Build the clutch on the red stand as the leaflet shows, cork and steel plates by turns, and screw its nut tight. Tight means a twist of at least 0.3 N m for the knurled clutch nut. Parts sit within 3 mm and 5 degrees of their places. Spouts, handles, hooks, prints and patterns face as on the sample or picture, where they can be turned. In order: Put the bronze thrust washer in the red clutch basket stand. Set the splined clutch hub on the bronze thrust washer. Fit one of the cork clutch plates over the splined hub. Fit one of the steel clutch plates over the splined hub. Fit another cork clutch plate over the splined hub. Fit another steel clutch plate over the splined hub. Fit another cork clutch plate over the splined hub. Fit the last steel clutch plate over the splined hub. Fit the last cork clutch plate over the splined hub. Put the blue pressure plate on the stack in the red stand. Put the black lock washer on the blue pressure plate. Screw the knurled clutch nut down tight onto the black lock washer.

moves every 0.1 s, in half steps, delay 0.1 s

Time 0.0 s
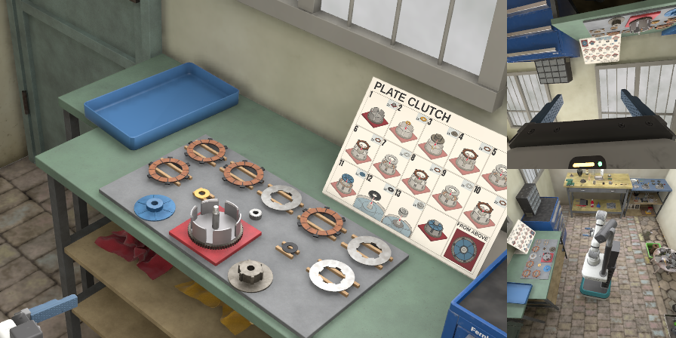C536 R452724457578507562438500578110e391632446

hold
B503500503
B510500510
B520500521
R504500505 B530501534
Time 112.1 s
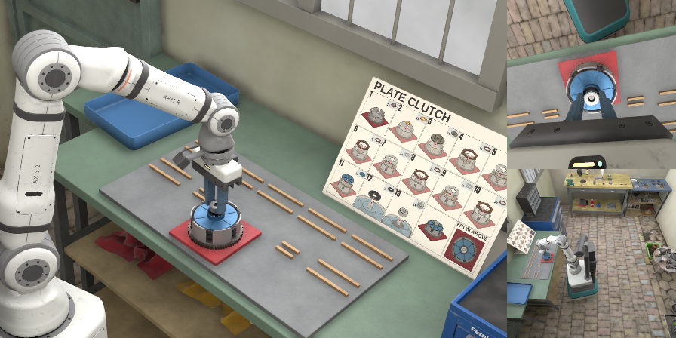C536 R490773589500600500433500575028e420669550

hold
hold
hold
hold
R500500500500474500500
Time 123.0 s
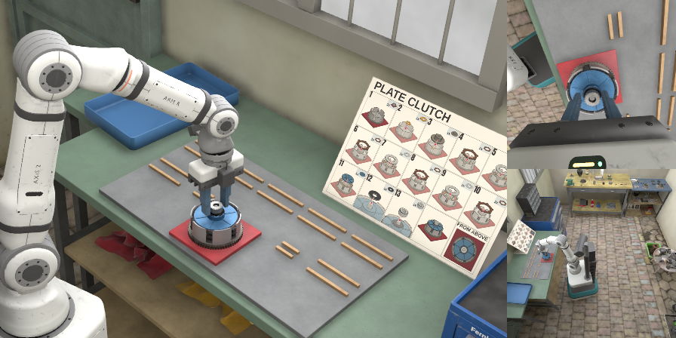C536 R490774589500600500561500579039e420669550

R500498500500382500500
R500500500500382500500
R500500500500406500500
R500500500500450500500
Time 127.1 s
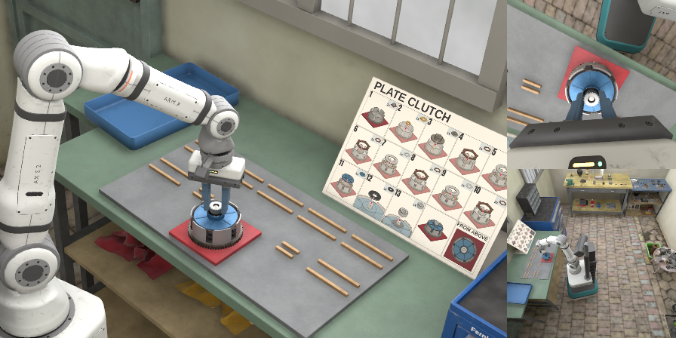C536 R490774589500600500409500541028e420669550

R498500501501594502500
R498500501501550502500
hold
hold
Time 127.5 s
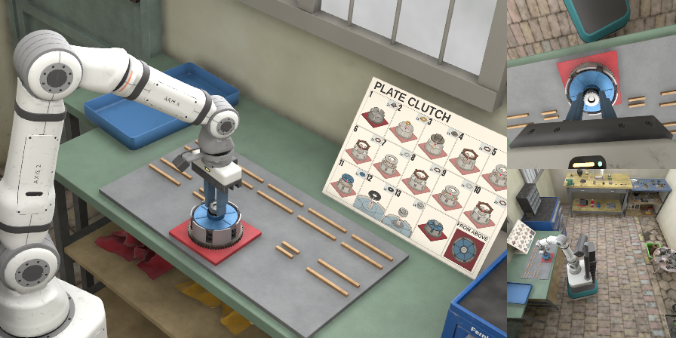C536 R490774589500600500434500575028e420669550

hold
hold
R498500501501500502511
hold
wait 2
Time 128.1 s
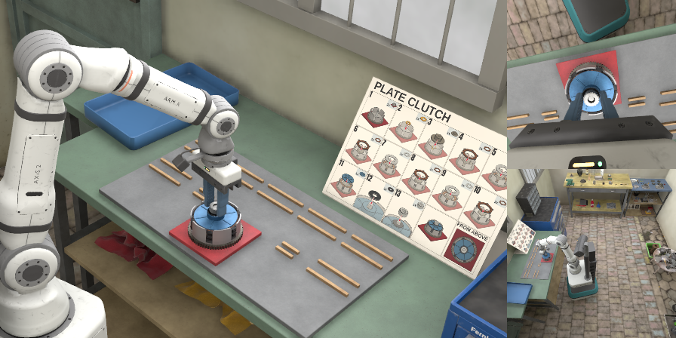C536 R490774589500600500434500575039e420669550

R500498500500500500500
hold
R500500500500476500500
R500500500500434500500
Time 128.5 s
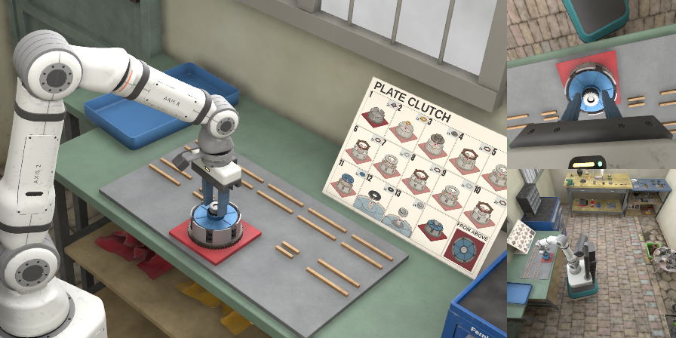C536 R490774589500600500430500571039e420669550

R500500500500402500500
R500500500500390500500
R500500500500388500500
R500500500500388500500
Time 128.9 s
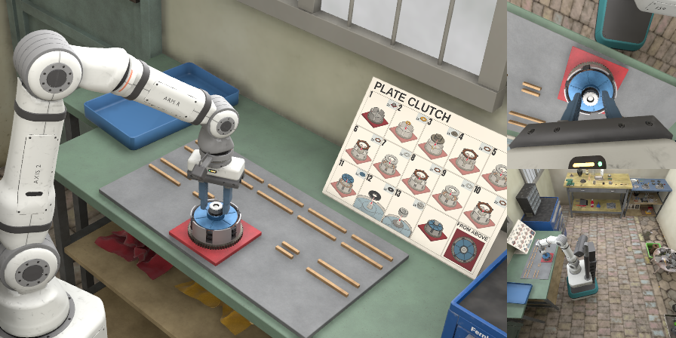C536 R490774589500600500400500507039e420669550

R500498500501388502500
R500500500501388502500
R502500499500388500500
R500500500500388500500
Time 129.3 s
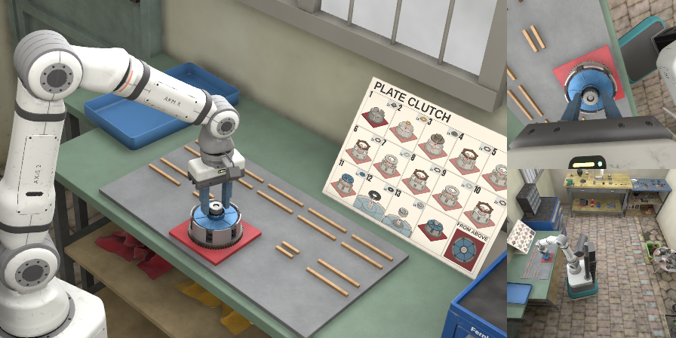C536 R490774589500600500425500434039e420669550

R500498500500388500500
R500500500500390500500
R500500500500390500500
R500500500500388500500
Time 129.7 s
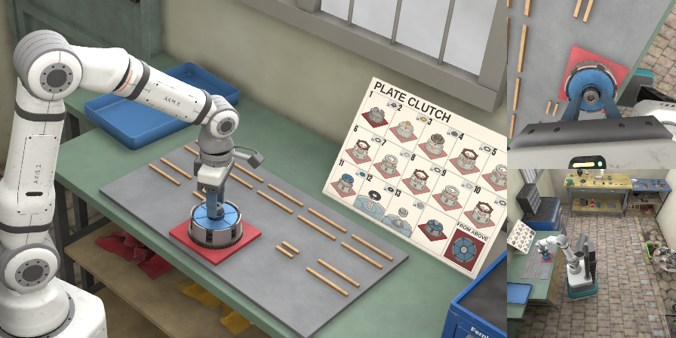C536 R490774589500600500493500400039e420669550

R500500500500388500500
R500500500500388500500
R500500500500388500500
R500500500500388500500
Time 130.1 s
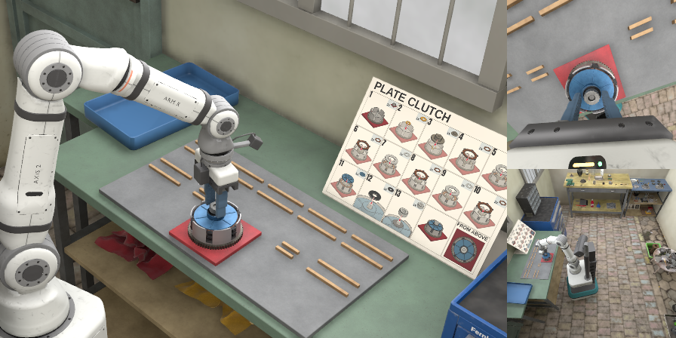C536 R490774589500600500566500425039e420669550

R500500500500388500500
R500498500500388500500
R500498500500388500500
R500500500500388500500
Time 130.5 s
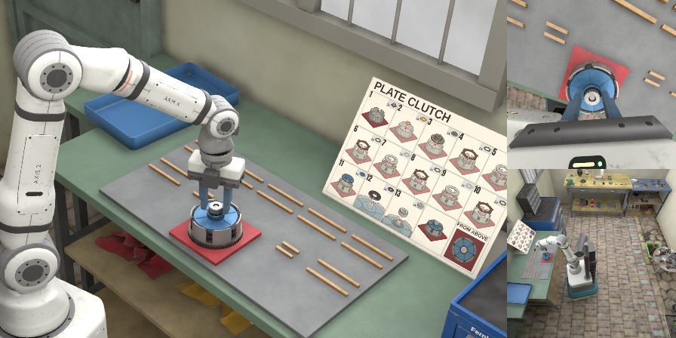C536 R490774589500600500600500495039e420669550

R500500500500388500500
R500500500500388500500
R500500500500412500500
R500500500500454500500
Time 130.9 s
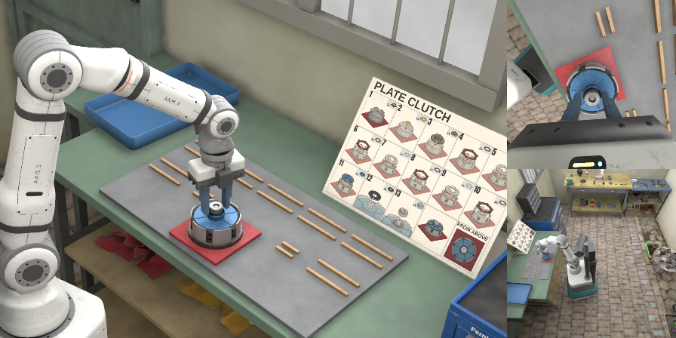C536 R490774589500600500578500563039e420669550

hold
hold
hold
R500500500500500500461
hold
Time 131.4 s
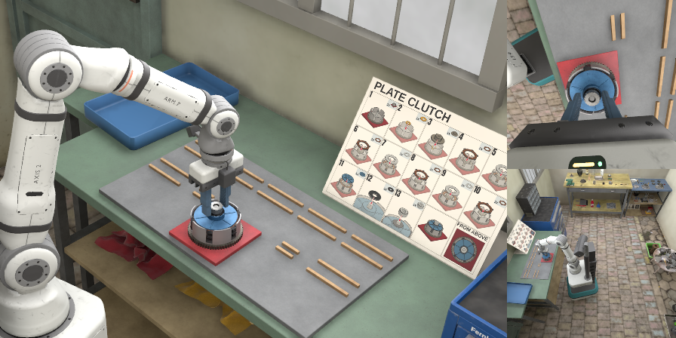C536 R490774589500600500574500568039e420669550

hold
hold
hold
hold
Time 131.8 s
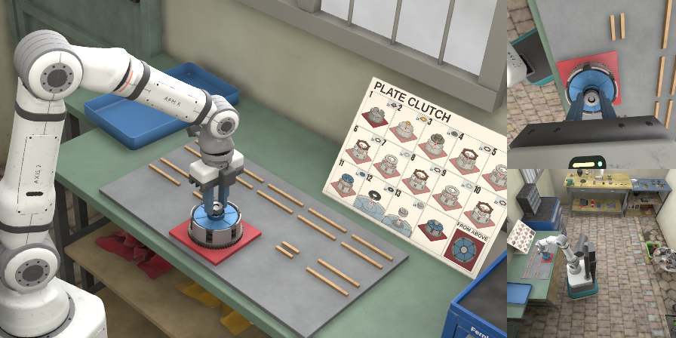C536 R490774589500600500574500568028e420669550

R499498498500526500500
R499498498500570500500
R499500498500604500500
R497500497500616500500
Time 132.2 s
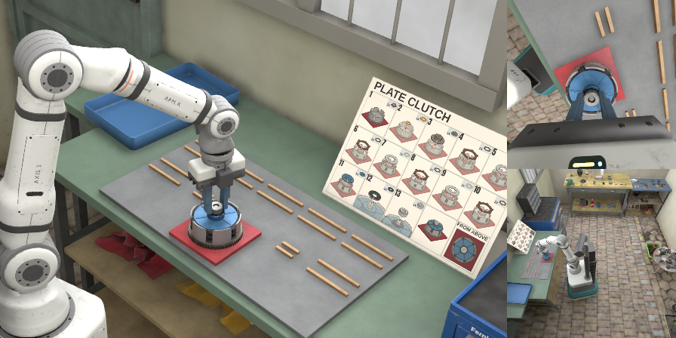C536 R491774589500600500594500533028e420669550

R497500497500618500500
R497500497500618500500
R497500497500618500500
R496500498500618500500
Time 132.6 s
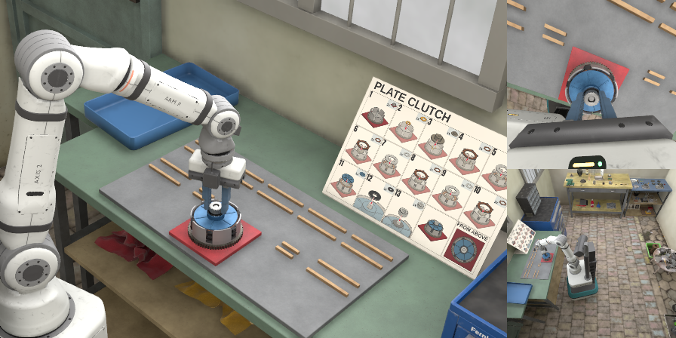C536 R491774589500600500589500454028e421669550

R496500498500620500500
R496500498500620500500
R496500498498620501500
R496500498498620501500
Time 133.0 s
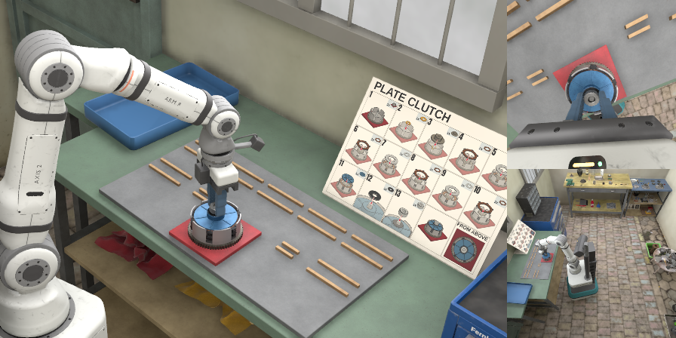C536 R491774589500600500526500403028e421669550

R494500500500620500500
R494500500500620500500
R494500500501620502500
R494500500501620502500
